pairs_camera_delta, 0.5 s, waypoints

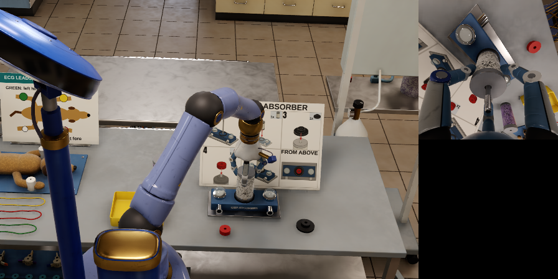R 119 119 1985, -4 81 59, -93 19 -31, 49, tips 0 -33 146, 27 17 146, -28 17 146. Base. Camera 1391, 3 -81 -59

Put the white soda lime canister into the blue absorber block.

position x=-1 y=+2 z=+1 rotation rx=+0.1 ry=+0.1 rz=-0.1 grip=+5 thumb thumb_x=+0 thumb_y=-3 thumb_z=+0 index index_x=+3 index_y=+1 index_z=+0 middle middle_x=-2 middle_y=+1 middle_z=+0 | base forward=+0 left=+0 turn_left=+0.0
